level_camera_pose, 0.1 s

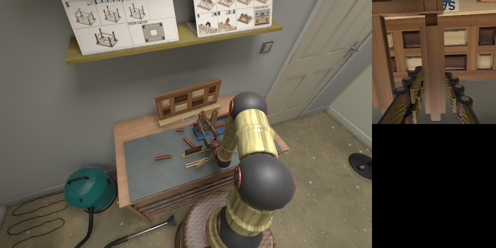R 104 772 623, -33 0 94, -94 0 -33, 35. Camera 945, 0 79 61, 100 0 0
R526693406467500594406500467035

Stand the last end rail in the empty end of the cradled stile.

R526695405467502594406500467000
